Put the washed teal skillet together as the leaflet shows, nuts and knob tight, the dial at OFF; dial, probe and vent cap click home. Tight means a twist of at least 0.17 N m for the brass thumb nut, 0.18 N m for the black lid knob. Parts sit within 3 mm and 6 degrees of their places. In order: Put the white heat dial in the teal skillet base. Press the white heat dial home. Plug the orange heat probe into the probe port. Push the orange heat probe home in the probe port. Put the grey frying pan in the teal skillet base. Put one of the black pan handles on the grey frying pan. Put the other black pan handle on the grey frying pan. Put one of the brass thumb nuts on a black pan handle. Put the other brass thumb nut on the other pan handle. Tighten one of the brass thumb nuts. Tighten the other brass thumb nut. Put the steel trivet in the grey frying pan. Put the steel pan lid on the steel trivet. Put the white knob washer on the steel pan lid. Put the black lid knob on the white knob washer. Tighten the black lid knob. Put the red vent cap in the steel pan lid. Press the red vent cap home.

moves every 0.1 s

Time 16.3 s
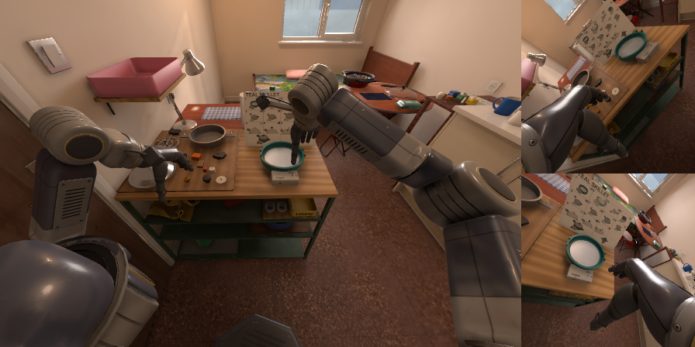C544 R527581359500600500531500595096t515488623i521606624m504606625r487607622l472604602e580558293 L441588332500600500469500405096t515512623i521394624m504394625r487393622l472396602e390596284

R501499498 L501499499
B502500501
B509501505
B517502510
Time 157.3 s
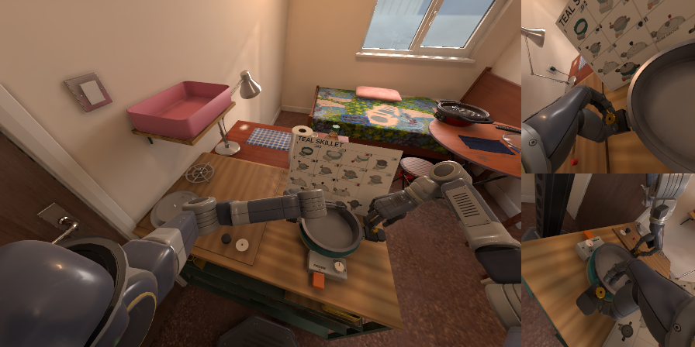C544 R599637325500600500400500490040t515519624i524574625m506575625r490540566l479539560e611592258 L531643345490599503494502400017t516472625i524440625m506441625r490458556l478458550e456607317

L499504499
Lt499482495i499506498
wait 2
L499500500
hold
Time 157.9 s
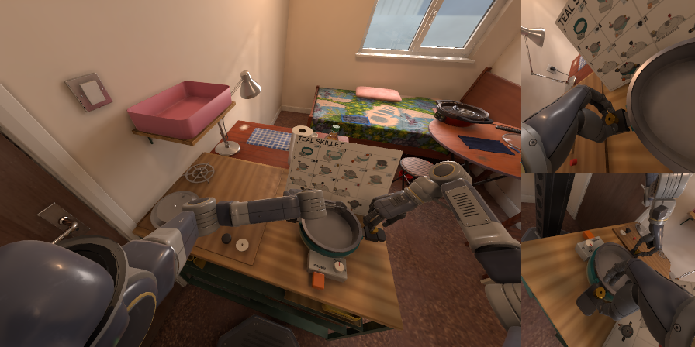C544 R599637325500600500400500490040t515519624i524574625m506575625r490540566l479539560e611592258 L531643345490599503494503400017t515472625i524440625m506441625r490458556l478458550e456607317

R499499499
hold
Rt500504500i500497500m500497500 Lt500485496i499504499m500508497
R498503498i500498500m500499500 Lt500494499i500502500m500503499
R497508498t501509499i500496500m500497500r500501498l500501498 L499501499500499500500t500501500i500499500m500499500
R497510498500499500500t500501500i500499500m500500501r500501500l500501500 Lt500502500i500498500m500498500
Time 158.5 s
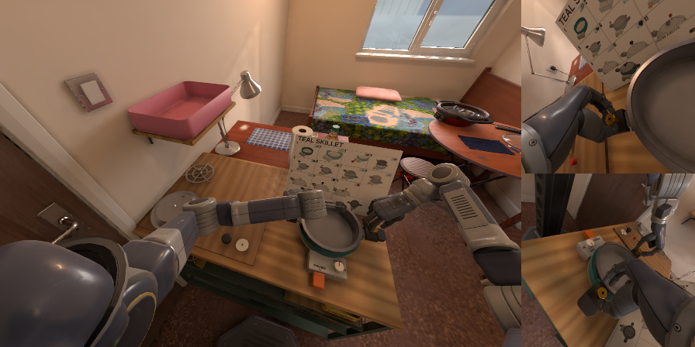C544 R599639325500600500400500490033t515524624i524572625m506573625r490540566l478539559e611593257 L531643345490599503494503400018t515473625i524439625m506440626r490458556l478458550e457607317

R497510498t500506499i500496499m500497499r500500499l500500499 L499502499t500503500i500497500m500497500
R498508498t500497501i500499500m500498500r500500501l501500501 L499501499499500497500t500504500i500496500m500496500
R499506499 L498499500498500494500t500505500i500493500m500491500r500502503l500501501
R499504499i500501501r500500501 L498499499498499493500t500502500i500494500r500502506l501502505
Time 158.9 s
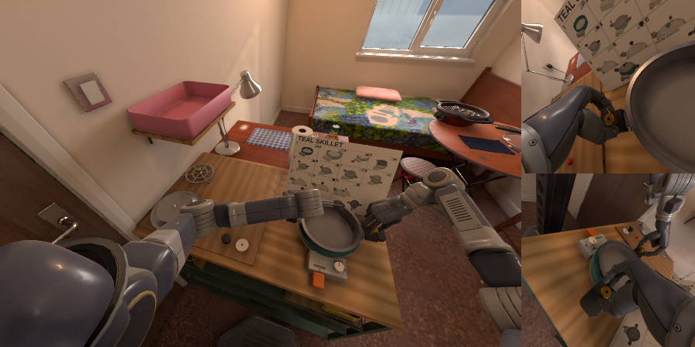C544 R599643324500600500401500490030t515525624i524569625m506571625r490540566l479539559e610594257 L531644345494600501495501400028t515477625i524435625m506435626r490458556l478458551e455608316

Ri500501500 L498499499499498494500m500495500r500501505l500502504
L498499499499490496500t500499500i500498500r500500503l501501506
L498500500500480498500r500500502
R499500499 L500500499500475500500r500500502l501501504
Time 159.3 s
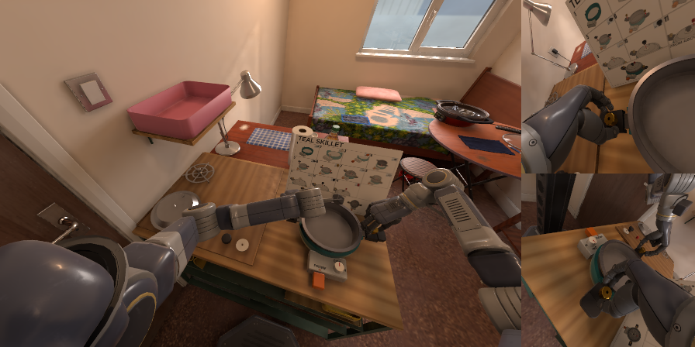C544 R599643324500600500401500490032t515523625i524570625m506570625r490540566l479539560e610595257 L531644345500600500515500401033t515478625i524430625m506430626r490459562l479460558e457610314

L500500499500476500500r500500502l500500502e525495500
L499499499500484500500r500500502
Lr500500502l500500501
hold
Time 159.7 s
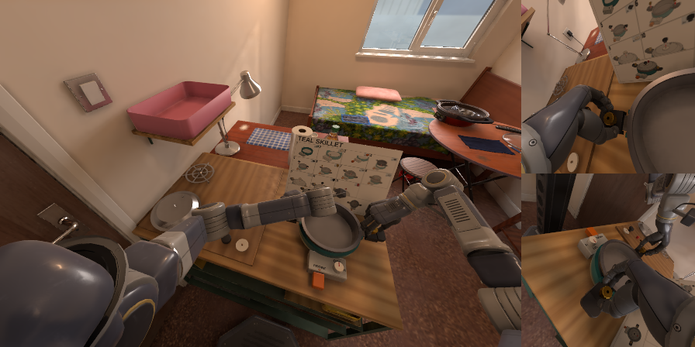C544 R598644324500600500401500490032t515523625i524570625m506570625r490540566l479539560e609595257 L531644345500600499534500406033t515477625i524430625m506430626r490459564l479461559e463609314

Lr500500502
hold
hold
Rt500506499i500495500m500495500 L500499500501499500500t500493500i500505500m500506500
R499498499500499500500 L499498500
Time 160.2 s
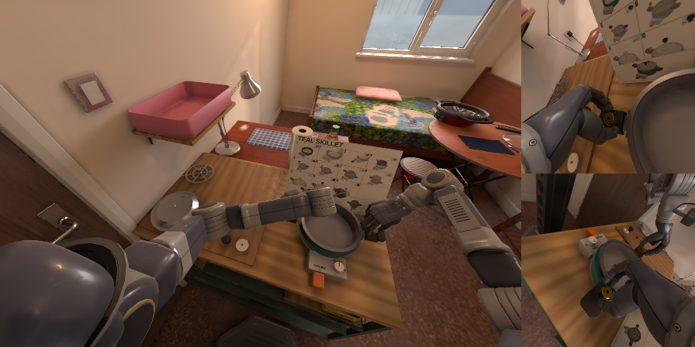C544 R598644324500600500401500490030t515524625i524569625m506569625r490540566l479539560e609595257 L531644345500600500534500406030t515476625i524431625m506431626r490459566l479461560e463609314

Rt500506500m500495500 Lt500493500i500505500m500506500
Ri500495500m500495500 Lt500499499i500505500m500506500
Rt500498500i500495500m500495500 Lt500499499i500505500m500506500
Ri500495500m500495500 Li500505500m500501499
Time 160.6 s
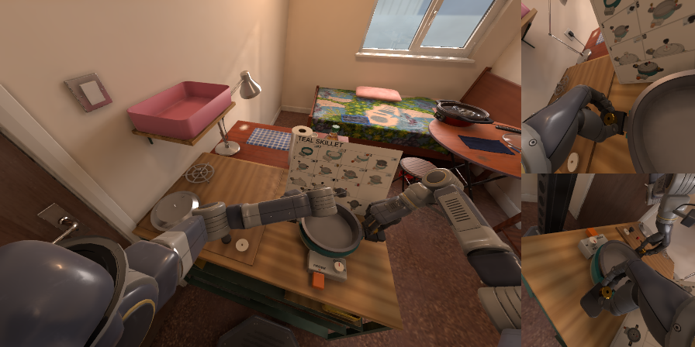C544 R599643324500600500401500489021t515528625i524564625m506564625r490540566l479539560e609595257 L531643345500600500534500406021t515473625i524437625m506437626r490459566l479461560e463609314

Ri500495500m500501500 L499499499i500505500
Ri500495500 Li500505500
Rt500505499i499498499m500497499 Lt500494499i499502499m500504499r500500499
Rt500511498i499496498m500493498r500500497l500500498 Lt501488497i499505498m500507498r500500497l500500498
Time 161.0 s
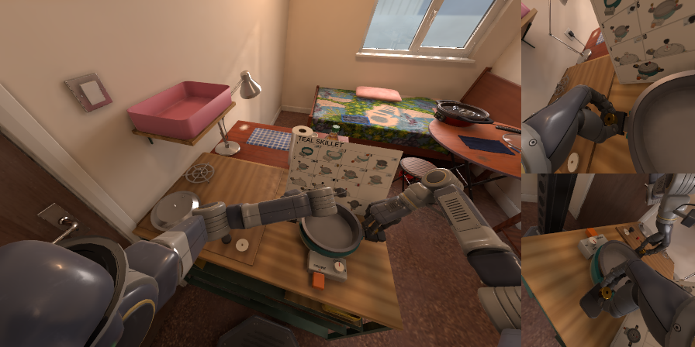C544 R598643324500600500401500489021t515526624i524560626m506564626r490540566l479539560e610595257 L531643345500600500534500406020t515473625i524440626m506437625r490459566l479461560e463609314

Rt500509498i499497498m500494498 Lt501486496m500508498l501500497
R499499499501502500500t501509498i499496498r500500497l500500497 L499499499500502500500i499506498r500500497
R499499499501511500500t501510498i499495499m500494498r500500497 L499499499500511500500r500500497l501499497
R499499499500523500500t501511497i499494498r500500497l501500498 L499499499500523500500
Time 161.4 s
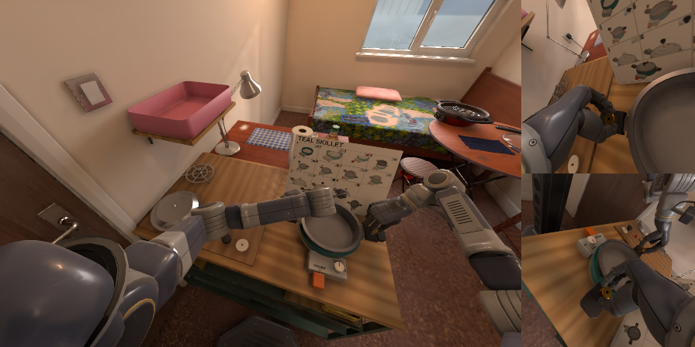C544 R598643324500600500400500496018t515528624i524560625m506562625r490540563l479539557e610596255 L531643345500600500528500404017t516472624i524440626m507439625r491459562l479461556e462609314

R499499499500536500500r500500497l501501498e504519468 L499499499500536500500i499506498r499500497l500500498e465502503
R499500499500545500500t501511497m499493497r500500497l501501498 L499500499500545499500t500487497r499500497l500500498
R499500499500549500500t502513497i499493498m499492497l500500498 L499499499500548499500e454497500
R499499499500550500500t502514496m499491496r500501497l500500498 L499499499500549500500t499485496i498507497m499507497r500499497l500499498
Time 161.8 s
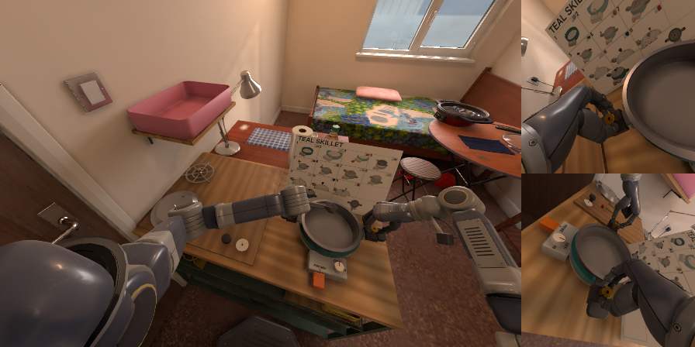C544 R598643324500600500416500554017t514529624i524560625m506562626r490540559l479540554e610606239 L531643345500600500467500406017t516472624i524440625m507439625r490460559l479460554e445609315

R500500499500550500500t503515496i498492498l500500498 L499500500500550500500t500483495i498508497m499508497l500499498
R500500498500549500500i498492497m500490496e485522472 L498499500499549500500t500482495i498509497m499509497
R500499498500547499500r499501499l500501499 L498499500499547499500m500508497r500499499l500499499
R500499499500545499500 L498499501500544499500t499483495r500499499l500499499
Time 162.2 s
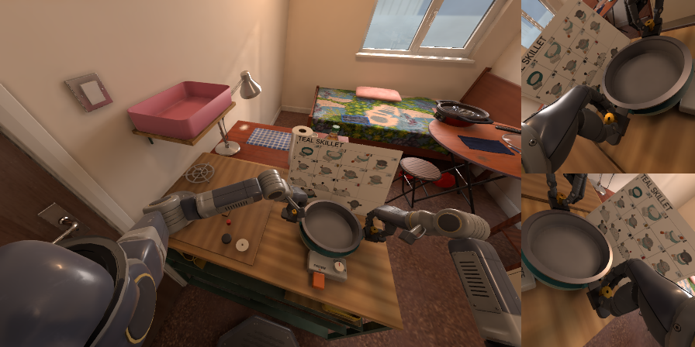C544 R598643324500600500465500594016t515530624i524561625m506562625r490541557l479540552e603616227 L531644345499600500417499444017t517471624i524440625m506439626r490459557l478459552e432604316

R500499499500544500500 L498499501500543499500m500509496
R500499499500543500500t501514496r500501499l500501499 L498499501500543500500
R499500499499544499500 L498499501500544500500
R499499499499547499500e488508521 L498499501499547500500
